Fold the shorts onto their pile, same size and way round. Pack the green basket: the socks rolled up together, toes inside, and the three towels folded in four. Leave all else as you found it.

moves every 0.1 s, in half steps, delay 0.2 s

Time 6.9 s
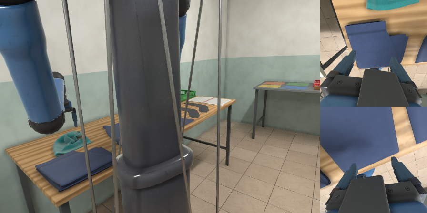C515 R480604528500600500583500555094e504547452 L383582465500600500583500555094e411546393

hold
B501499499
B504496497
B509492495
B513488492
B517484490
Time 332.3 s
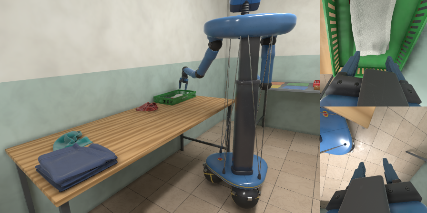C515 R722609755497599515508485598050e727577671 L561604819484599506424484563066e598552741

L464492484507500495500
L464494484507500495492
L464494484507500495500
L464492484507500495491
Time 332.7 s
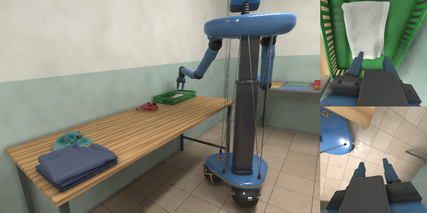C515 R722609755497599515508485598050e727577671 L551602815488599512423483562047e593554736

L464492484505500496500
L467494485505500496495
L470494488506500498500
L476494488506500498500
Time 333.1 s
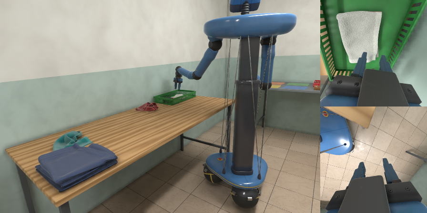C515 R722609755497599515508485598050e727577671 L544601811492598516423483561033e589555733

L482496492
L490498495501500497500
hold
L497500499500500500497
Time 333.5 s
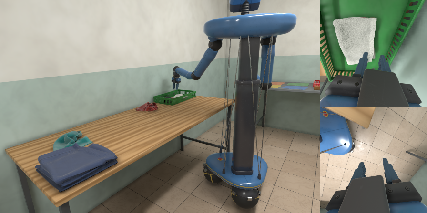C515 R722609755497599515508485598050e727577671 L540600809493598519422483561033e587555732

L500500500
hold
hold
hold
hold
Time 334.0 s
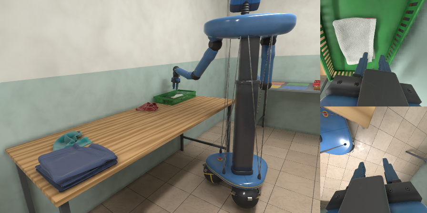C515 R722609755497599515508485598050e727577671 L539600809493598519422483561033e587555732

hold
L499498498500504500500
L500498494498510501503
L499500492496516501500
L498500490497522503505
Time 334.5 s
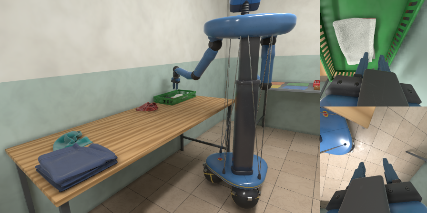C515 R722609755497599515508485598050e727577671 L539600809494598519425483564030e587555732

L500500487497526503500
L499502485496528501500
L499504485496530501500
L501504485496530501504
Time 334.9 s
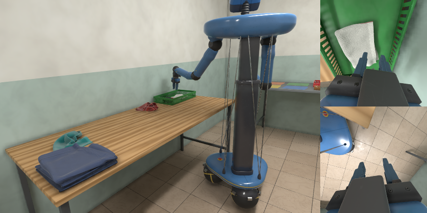C515 R722609755497599515508485598050e727577671 L539600806495598517436483575035e587555731

L501504485497530503500
L501504485497530503500
L501504485498530501500
L501504487498528501505
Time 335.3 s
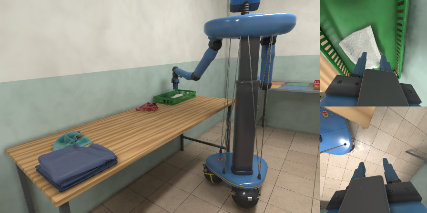C515 R722609755497599515508485598050e727577671 L539602803497599515459485590039e586557729

L501506487499528503500
L501508487499528503500
L503508486499528503500
L504506488499528503504
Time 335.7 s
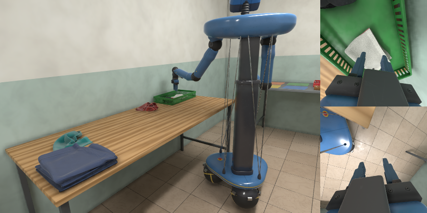C515 R722609755497599515508485598050e727577671 L539603800499599515477485596044e586557728

L502508489498528501500
L501510487500528500500
L503510486501526502500
L506510487501526502504
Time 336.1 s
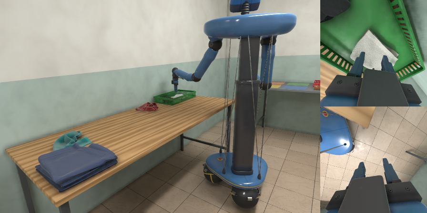C515 R722609755497599515508485598050e727577671 L540605797501599514501486599048e587559725

L506512487503530501500
L506514487502532499500
L508520486506534498500
L508524486507534497505
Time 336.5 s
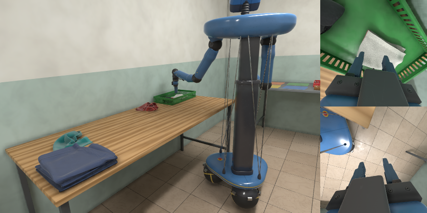C515 R722609755497599515508485598050e727577671 L541608794504599515524485596052e588561723

L506528487507526497500
L505530492506518498500
L503530497
L500530500500502500500
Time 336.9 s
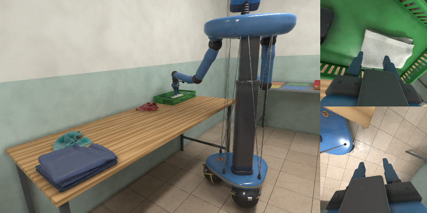C515 R722609755497599515508485598050e727577671 L543613792509598518541480589057e588563720

L500532500
L500532500
L500528500
L500524500
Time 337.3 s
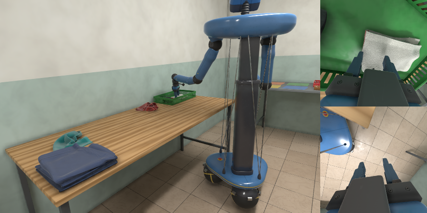C515 R722609755497599515508485598050e727577671 L543621792509598518543479588057e589563719

L499516498
L500510500
L502506499
hold
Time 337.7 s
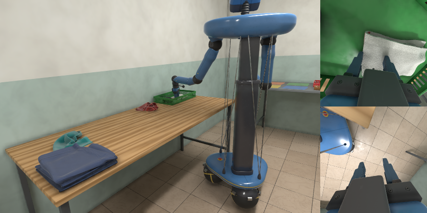C515 R722609755497599515508485598050e727577671 L543625792509598519543479588056e588563719

hold
L500504500
L500504500500500500490
L501504502500500500490
L503504503500500500490
L504504505502500499490
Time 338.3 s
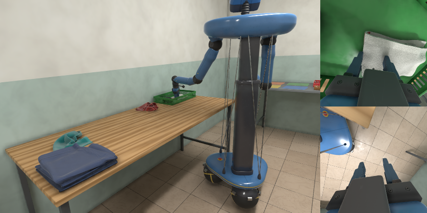C515 R722609755497599515508485598050e727577671 L543625792509598519543479588056e589563719

L503502507502500499490
L503502507500500500490
L505502507500500500490
L505502507499500498490
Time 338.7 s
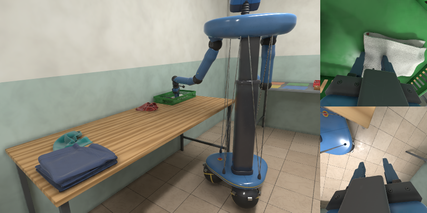C515 R722609755497599515508485598050e727577671 L543625792509598519543479588047e589563719

L504502505499500498490
L504500505500500500490
L504502505500500500490
L504502505500500500490
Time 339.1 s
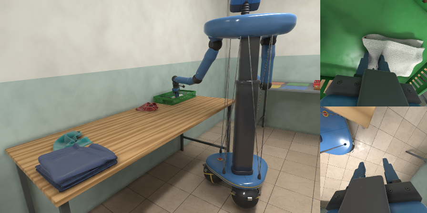C515 R722609755497599515508485598050e727577671 L544625794510598519543479588028e588562721

L503502503498500501490
L503502503498500501491
L502504506500500500492
L501504504500500500492
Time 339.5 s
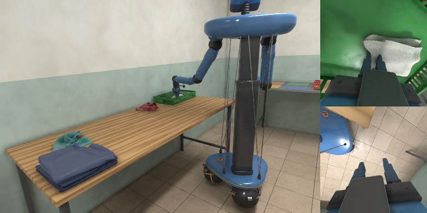C515 R722609755497599515508485598050e727577671 L545625795509598519544479588016e589562721

L500504500500500500492
hold
hold
L503498501
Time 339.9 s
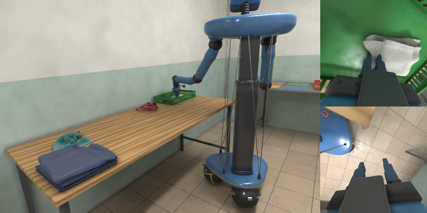C515 R722609755497599515508485598050e727577671 L545624796509598519544478587015e589562722

L503490501
L503480503
L506470504499502498500
L507462506
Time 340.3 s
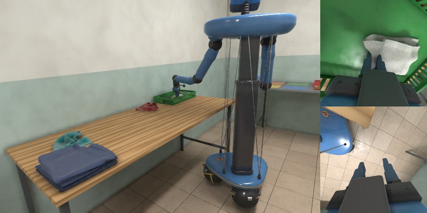C515 R722609755497599515508485598050e727577671 L545623796509598519544479587015e589562721

L508458510500502500500
L509456512500504500500
L511456513500504500500
L512458515500506500500
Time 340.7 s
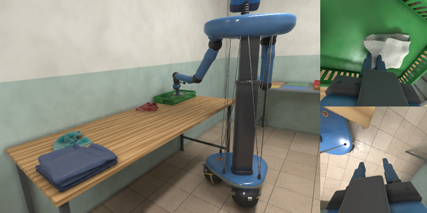C515 R722609755497599515508485598050e727577671 L547613798510598519546479586015e589561723

L513460517500506500500
L516462520500506500500
L518462521500506500500
L518462519500506500500
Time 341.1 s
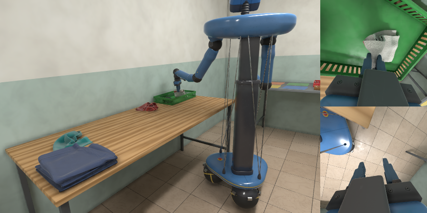C515 R722609755497599515508485598050e727577671 L549606801510598518549479585015e589560725

L516464520500506500500
L518466521500506500500
L519466523500506500500
L521466522500506500500
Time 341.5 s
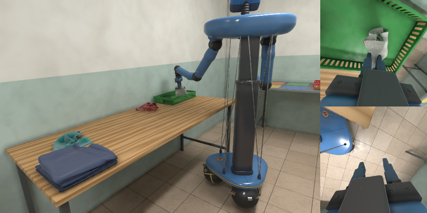C515 R722609755497599515508485598050e727577671 L554597806511598518553480583015e589557730

L521466522501506502500
L523468521500506504500
L524468523500506504500
L524470523499506503500
